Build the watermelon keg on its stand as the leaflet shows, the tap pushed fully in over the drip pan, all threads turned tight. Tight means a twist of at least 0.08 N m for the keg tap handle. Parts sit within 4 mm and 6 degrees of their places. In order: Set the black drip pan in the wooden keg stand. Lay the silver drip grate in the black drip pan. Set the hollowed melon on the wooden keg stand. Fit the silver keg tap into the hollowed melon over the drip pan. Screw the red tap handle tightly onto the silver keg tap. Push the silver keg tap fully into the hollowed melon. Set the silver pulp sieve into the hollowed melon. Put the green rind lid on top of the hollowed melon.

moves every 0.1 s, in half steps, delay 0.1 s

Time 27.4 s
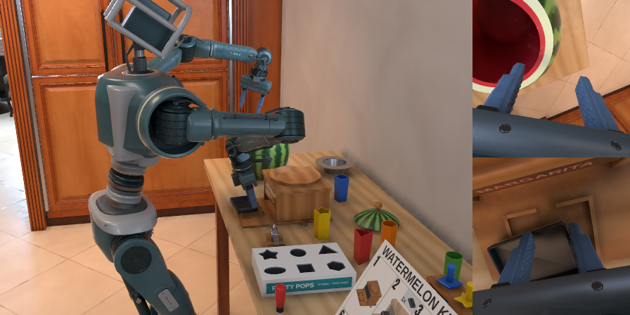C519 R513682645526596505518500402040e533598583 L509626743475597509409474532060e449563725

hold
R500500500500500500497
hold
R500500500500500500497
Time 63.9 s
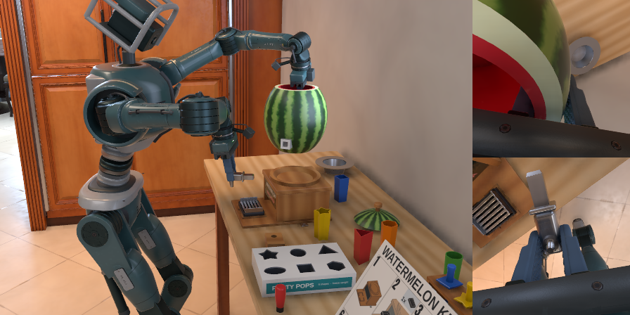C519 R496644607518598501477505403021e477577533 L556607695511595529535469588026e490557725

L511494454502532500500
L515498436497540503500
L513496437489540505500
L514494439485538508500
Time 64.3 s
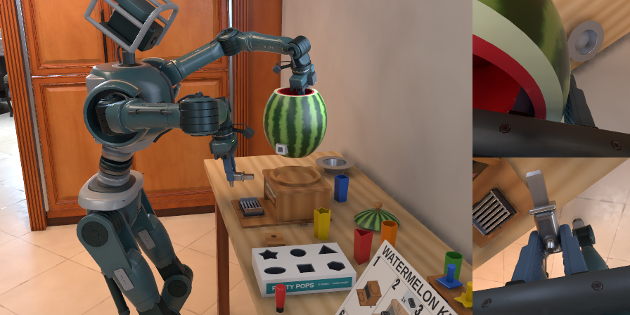C519 R495644607518598501477505403021e477577533 L559609688518593532551463578025e492557721

L512498441487538507500
L512498439491538506500
L512496439493538506500
L510496440494538508500
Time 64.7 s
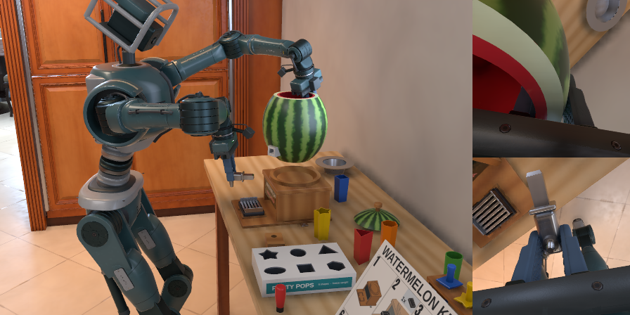C519 R496644607518598501477505403021e477577533 L563611677527593524571464561024e494559716

L510498442494538508500
L511498444494536508500
L511498444494536510500
L508496442494538510500
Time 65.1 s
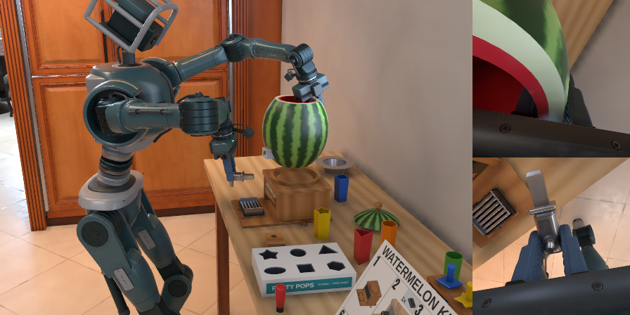C519 R495644607518598501477505403021e477577533 L567613665534593516585463538022e497562710

L507496445496536509500
L500492467499520511500
L495488487
L490486500497500513500
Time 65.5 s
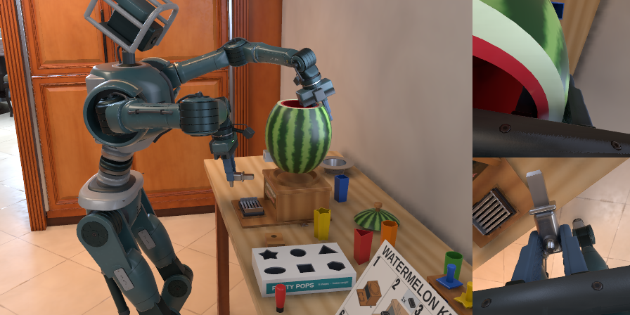C519 R495644607518598501477505403021e477577533 L571615655538592508591462517022e499564705

L488486501497500511500
hold
hold
L492484500498498515500
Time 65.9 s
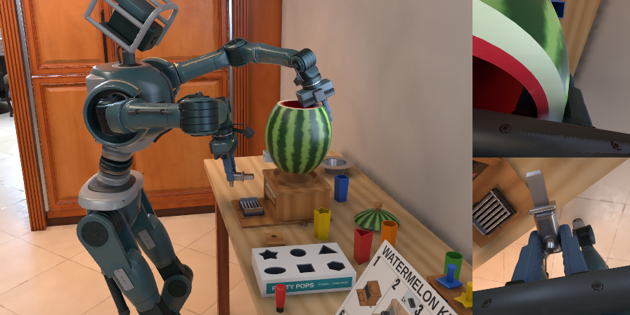C519 R495644607518598501477505403021e477577533 L571615655537592507591462516022e499565705

hold
L487492507499498513500
L482506519502498508500
L482516525502496508500
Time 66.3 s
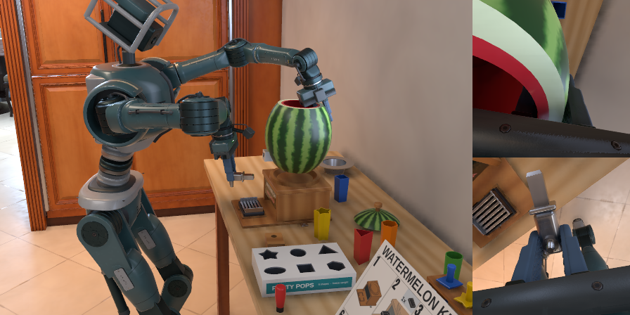C519 R495644607518598501477505403021e477577533 L571616655536593508591463517022e499565705

L484518518
L489510505499498515500
L489498499
L489488499498500515500
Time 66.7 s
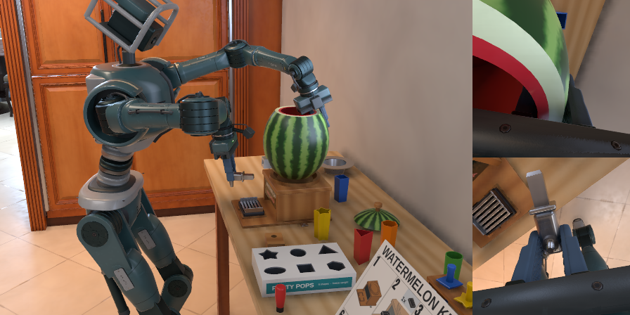C519 R495644607518598501477505403021e477577533 L569622658537592510590461518022e499566709

L490484500498500515500
hold
hold
hold
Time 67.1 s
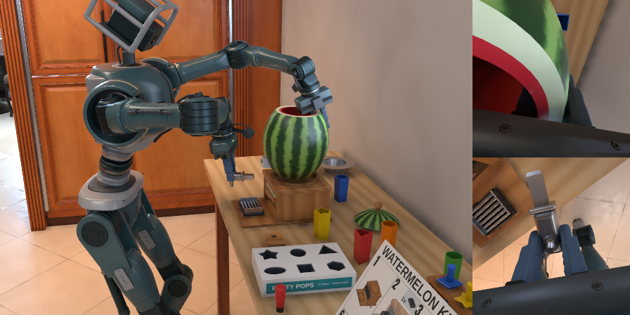C519 R495644607518598501477505403021e477577533 L569622658535593510591463517022e499567708

L491492498496500509500
L493496496496502507500
L494500493496502507500
L495498495496502509500
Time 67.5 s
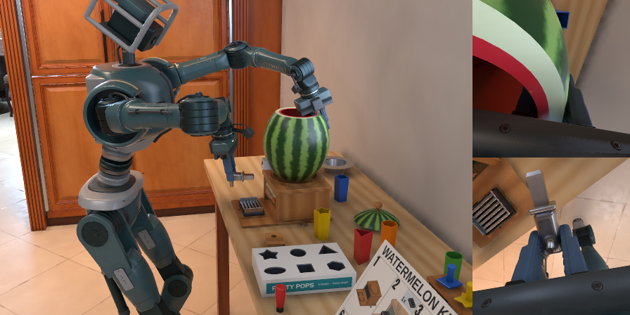C519 R495644607518598501477505403021e477577533 L570623658538592509591461517022e499567709

L493498498
L491500498497500511500
hold
hold
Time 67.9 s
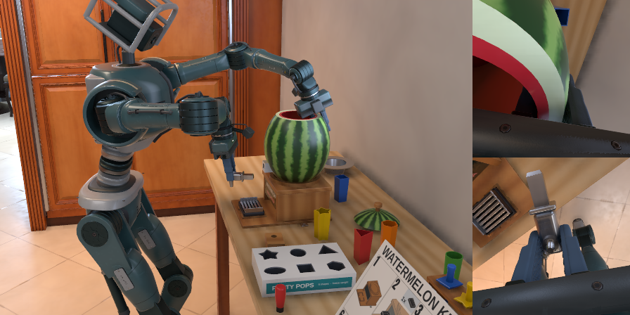C519 R495644607518598501477505403021e477577533 L570624657539592508590460516022e499568709

hold
R502498526500484498500 L494498500496500509500
R507496554497470495500 L496494499498500507500
R511496567494462493500 L498492500498500507500
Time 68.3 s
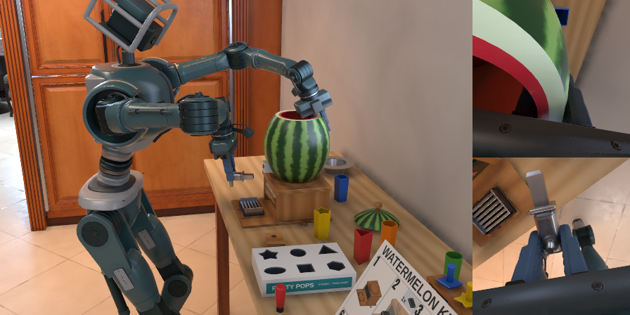C519 R495644609519598502481506402021e478577534 L570624657539592508590460516022e499568709

R513496569496462493500 L500490500499500504500
R512496567496462493500 L500486500
R509496562496464493500 L502486500499498502500
R504498540497476495500 L500486502499498502500
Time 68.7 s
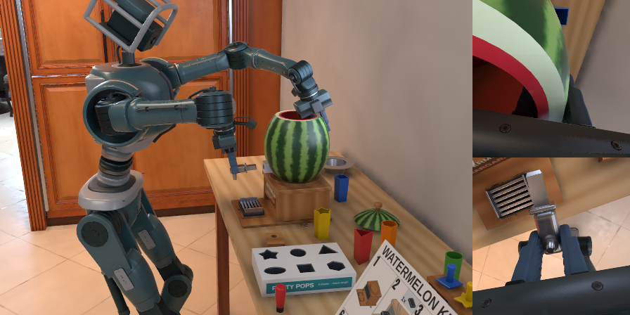C519 R498644623522597504508502400021e486577547 L570624657540591509590459516022e499568709

hold
hold
hold
hold
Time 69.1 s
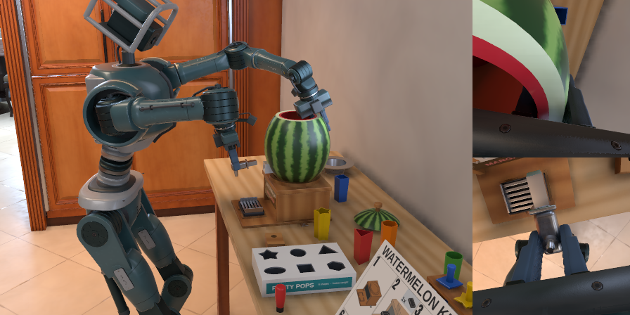C519 R499644628524597504518500402021e488576552 L570624657540591509590459516022e499568709

hold
R500498500
R502498500
hold
hold
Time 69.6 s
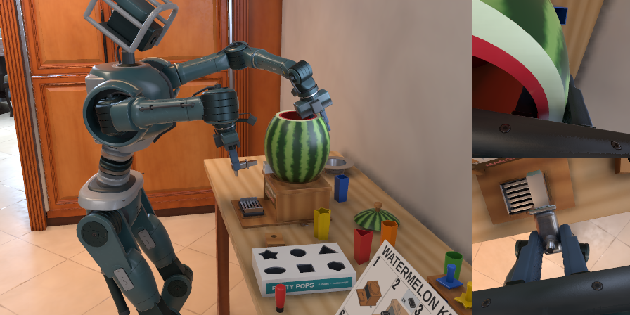C519 R499644628524597504518500402021e488576552 L570624657540591509590459516022e499568709

hold
R498512525500500506500
R498526552497500513500
R500532568496500516500
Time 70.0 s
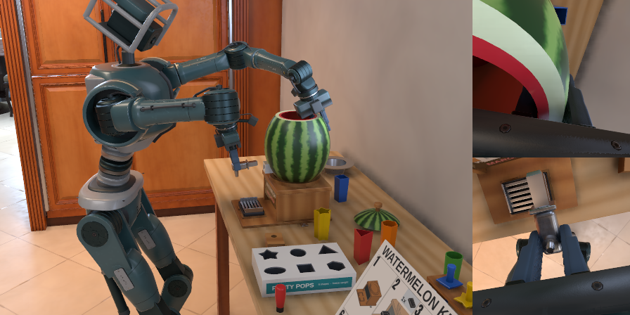C519 R499646631521598504518500402021e488577553 L570624657540591509590459516022e499568709

R505530563498500515500
R513520546499500511500
R521510526
R517502510
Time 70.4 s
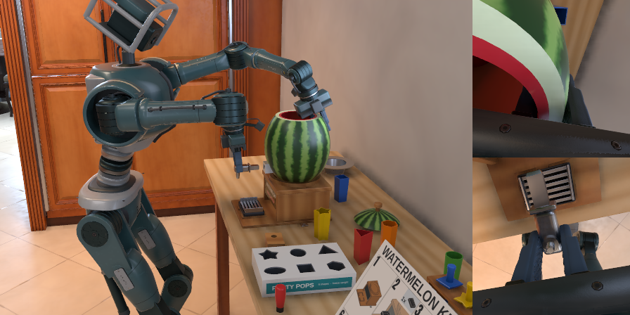C519 R501651642511599502518499402021e493582567 L570624657540591509590459516022e499568709

hold
hold
hold
R506498500
R515498501
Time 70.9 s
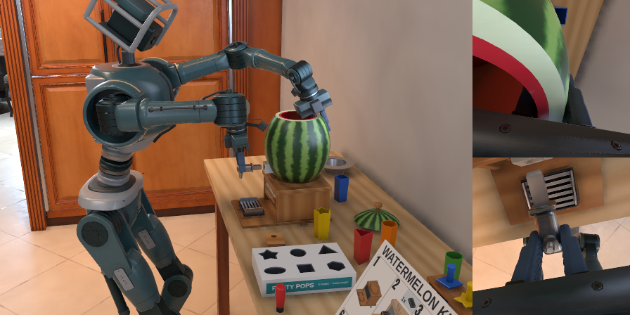C519 R503651643512599502518500402021e493583568 L570624657540591509590459516022e499568709

R518498500
R518498500
R521500503e500496502
R526500504e500492510
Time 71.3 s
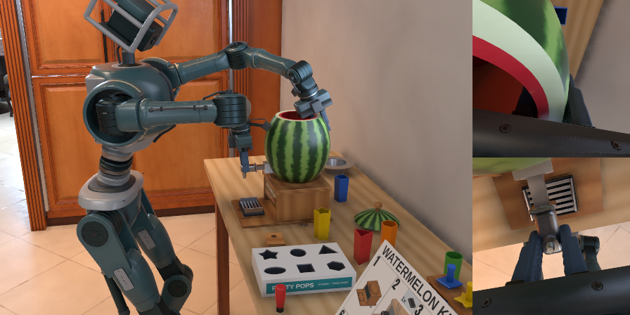C519 R506651643511599502518500402021e493583569 L570624657540591509590459516022e499568709

R536498505501502496500e500498508 Le497492503
R543498506e501502506 Le496492501
R547498507502502493500 Le498490500
R545500505 Le498492500
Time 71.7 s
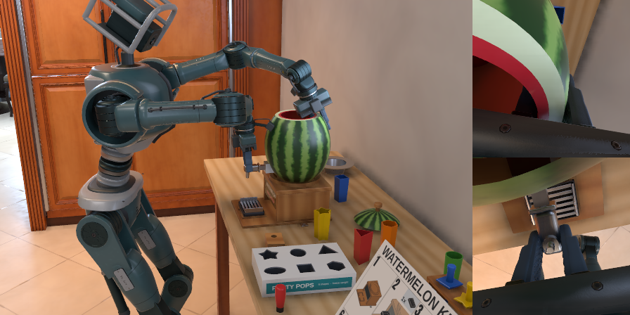C519 R509651644510599502518500402021e494583570 L570623657542590509589457516022e499568709

R538500503 Le498492500
R527500502500500494500 Le499492502
Le499492502
Le499494502
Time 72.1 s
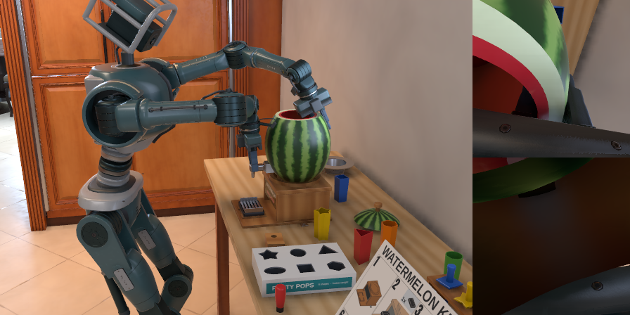C519 R513651644511599502518500402021e494583571 L570623657542590509589457516022e499567709

Le498492500
Le498492500
Le498492500
Le498492500
R516500500 Le498492500
R510500500 Le498492500
R501498496 Le498494500
R490498494501500498500 Le498494500
R484498494502500500500 Le498494500
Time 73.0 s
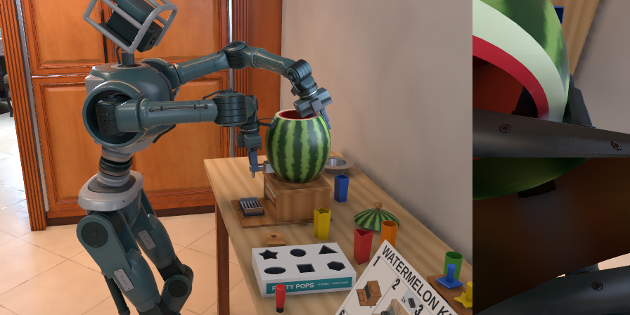C519 R513651644512599502518500402021e494583571 L570623657542590509589457516022e499567709

R484498496 Le499492502
Le497490505
Le497490505
Le497490505
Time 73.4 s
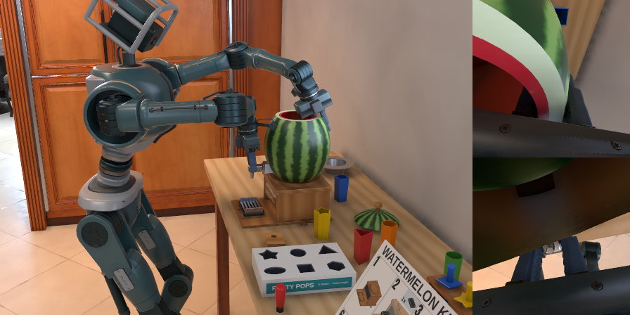C519 R512651643513599503518501402021e493583569 L570624657540591509590459517022e499568709

Le497490505
Le497490505
Le497490505
Le497490505
Le497490505
R488498501 Le497490505
R484498502 Le497490505
Le497490505
Le497490505
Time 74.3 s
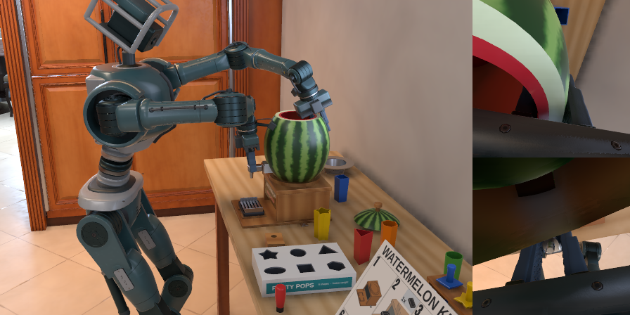C519 R512651644513599503518501402021e493583569 L570624657539592508590460516022e499568709

Le497490505
Le497490505
Le497490505
Le497490505
Le497490505
Le497490505
R487500499499498502523 L507498504501500489535e497490505
hold
L503502503
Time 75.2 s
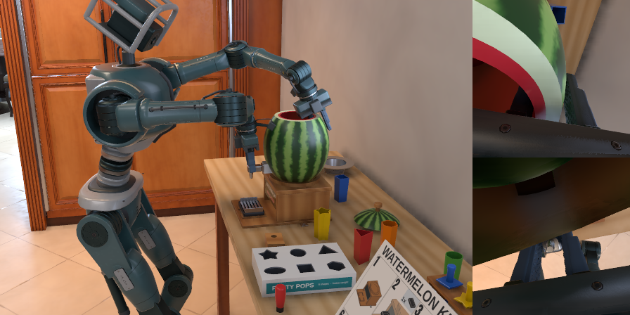C519 R510651644512599503518500402027e493582569 L570624657544590509588455516033e499567709

R500500500
hold
hold
R500492500 L496494499
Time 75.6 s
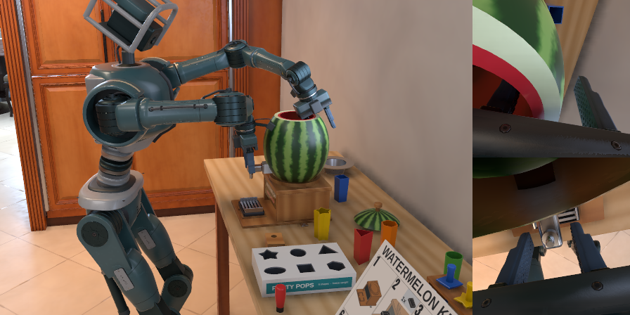C519 R510651644512599502519500402044e493582570 L570624657544590509588456516057e499566709

R496462499 L485462498
R494430491500502500500 L470426495
R498428459502514500500 L461402493
R506450422503526503500 L463400493
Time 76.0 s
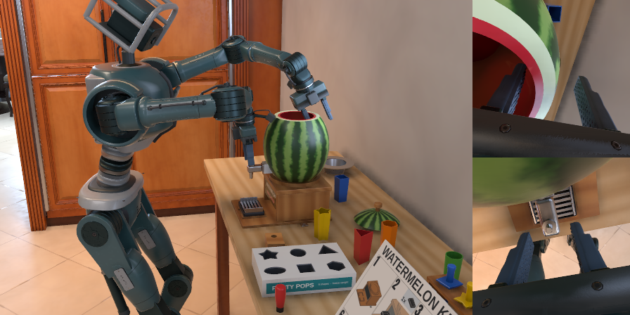C519 R509642643512599503517501402044e493578568 L566614656544590509588455516057e497563710

R513480396503532505500 L476400494
R516496389503532505500 L485404499502502501500
R515508387501532504500 L487428524507514502500
R513510387501532504500 L485462547510526506500
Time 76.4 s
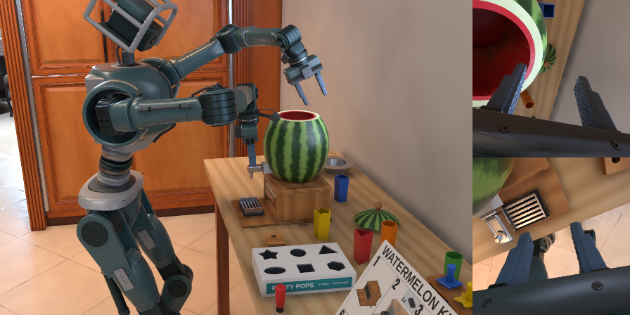C519 R512638621510599503495504400044e487576550 L562594656544590509588456514057e493554710

R514512391501532504500 L485496564512532507500
R516514389501532504500 L482518570513534509500
R515514387501532504500e444508431 L482532570513536509500
R516514389501532504500e440508434 L482536570513536509500
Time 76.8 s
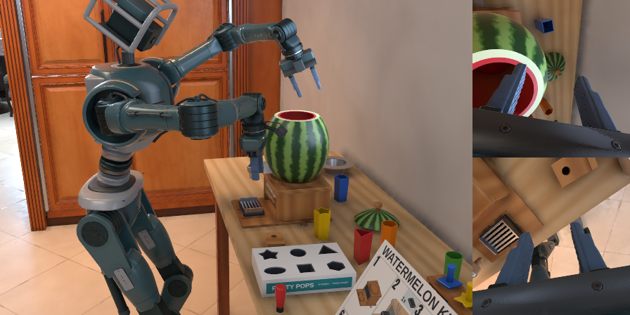C519 R514641598508600502472504404044e477579533 L558594669540591507591461490057e490553721

R516512391500532502500e443510444 L482534570512534507500
R516514389500532502500e442514448 L480534571512534507500
R516514389501532504500e446508458 L482534568512534507500
R515514387501532504500 L482536568510536508497e470520555
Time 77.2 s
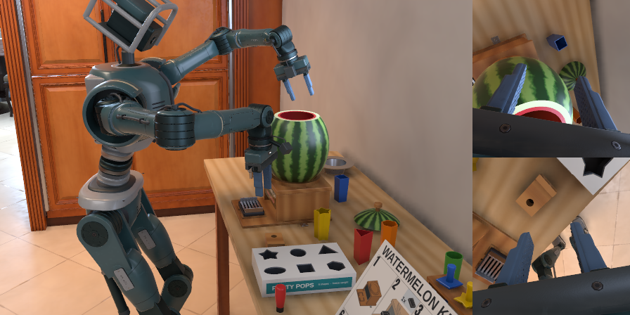C519 R517644575507600502451505413044e464581520 L554601683537593505587468464057e485558735

R517512387500532502500 L482538568511536510500
R516512389500532502500 L481540566510536508500
R516514389499532504500 L483548558510534508500
R516516389499532504500 L488560550510534508500
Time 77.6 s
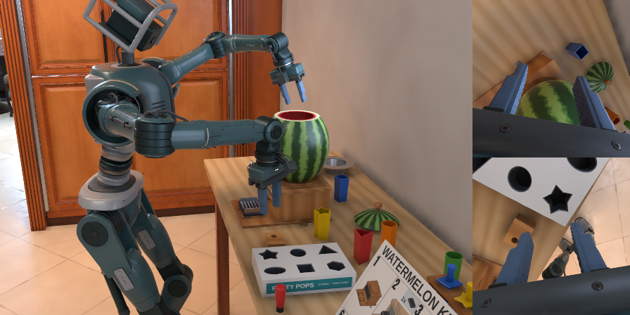C519 R520646551505600502432504427044e454583513 L550609697532595502576476440054e479563746

R516518389499532502500 L491568537508536508500
R516520389499532502500 L491574529508536508500
R517528393499532502500 L493574520508536508500
R515540395499532502500 L496578516508536508500
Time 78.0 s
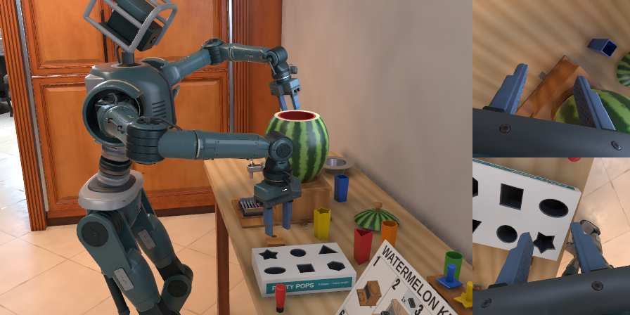C519 R523650528502600501417502444044e450586511 L548624704527596501560484421054e476571752

R511562413499532502500 L497580511508536506500
R508574434499530502500 L496580507508536506500e504520501
R505554464498520500500 L497580505506536507500
L500572500506534507500
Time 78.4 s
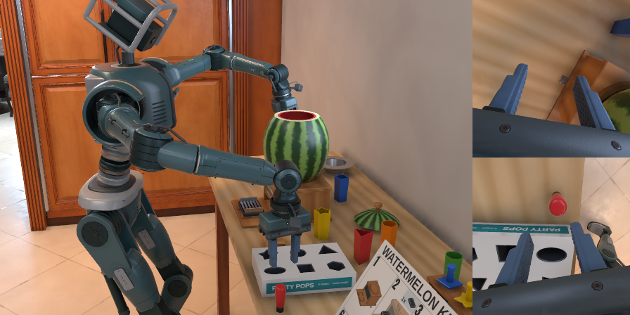C519 R525663511500600500407500464044e452590512 L547640707522598500538491408054e476576753

L498548500503522505500
R500498500500500500500
L500500500
hold
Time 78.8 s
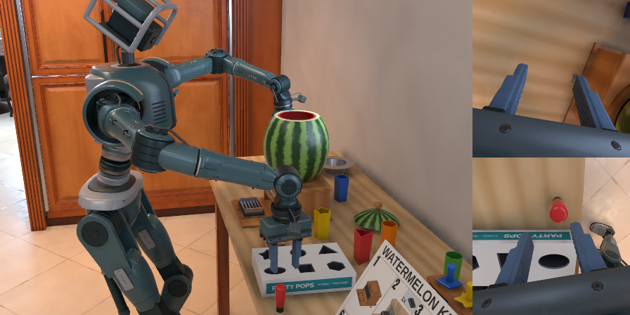C519 R525664511500600500406500465044e453591512 L546649707519598499525494403054e478579752

hold
hold
R500500502
hold
R500500502
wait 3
R492526492e498502499
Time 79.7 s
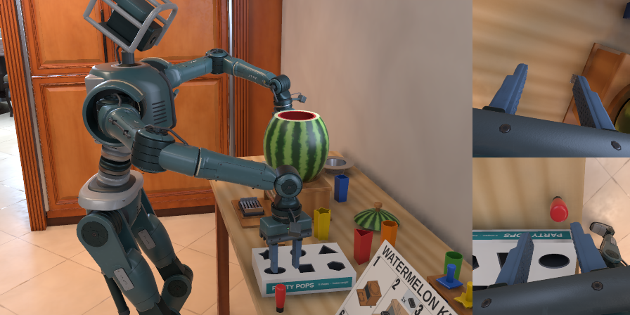C519 R526664511500600500406500465044e453591512 L546648707519598499526494404054e478579752

R484550485e498510499
R484554485
R492544492
R497540497
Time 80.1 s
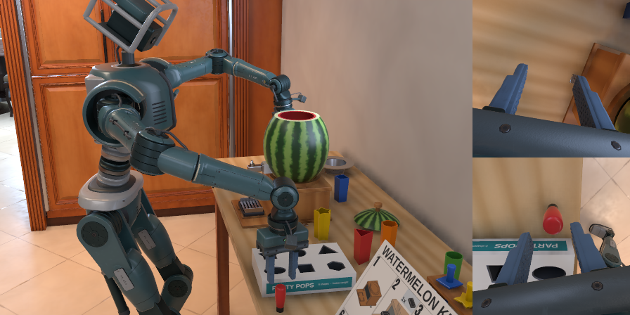C519 R523671509500600500406500465044e452593512 L547648707519598499526494404054e478579752

R500536500
R500524500
hold
hold
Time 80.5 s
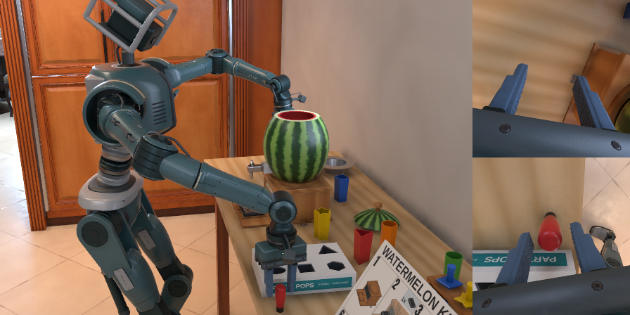C519 R523679508500600500406500465044e453596513 L546648707519598499526494404054e478580752

R500500502500500500495
hold
R500500500500500500495
R500500500
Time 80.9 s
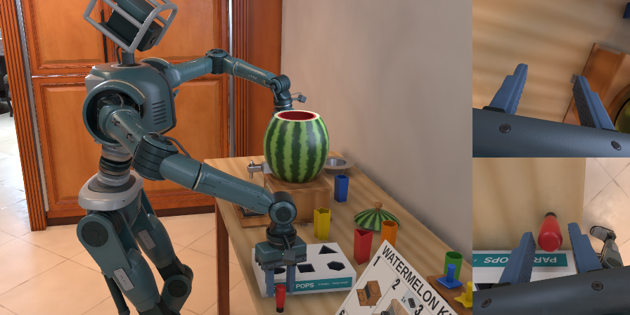C519 R523679509500600500406500465039e454596513 L546648707519598499526494404054e478580752

R500500500500500500495
hold
R500500500500500500495
hold
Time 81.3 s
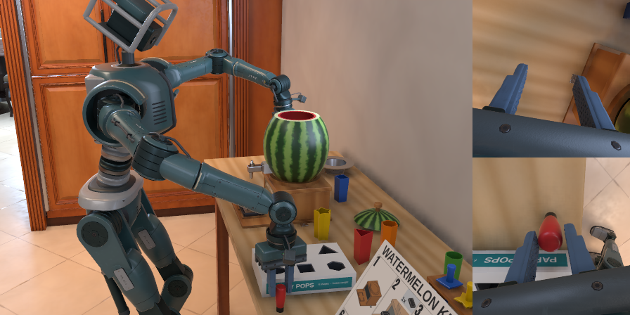C519 R523679509500600500406500465031e453596513 L546648707519598499526494404054e478580752

R500500500500500500495
hold
R500500500500500500495
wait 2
R500488500
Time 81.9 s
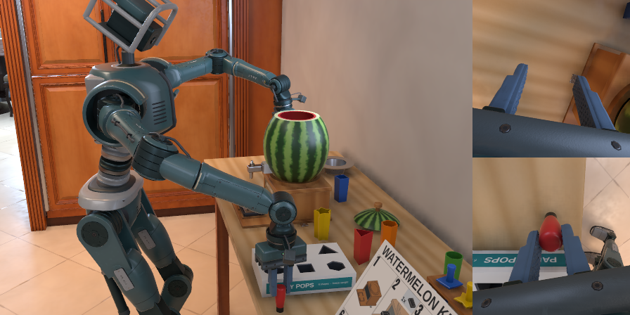C519 R523679509500600500406500465024e454596513 L546648707519598499526494404054e478580752

R500472500
R502444500
R500420502500498500500
R499402511500486500500
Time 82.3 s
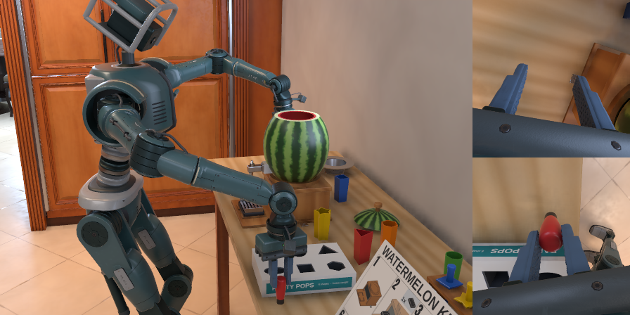C519 R523671509501600500406500465024e452594512 L546648707519598499526494404054e478580752

R498398523500472502500
R497402544500466502500
R494414565500466500500
R492428584500466500500e494472500
